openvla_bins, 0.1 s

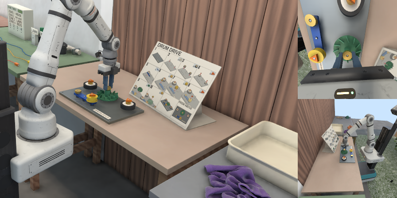R -205 -63 1710, -11 91 40, 61 -26 75, 27. Camera 706, 11 -91 -39

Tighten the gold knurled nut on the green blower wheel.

128 128 128 124 167 145 0
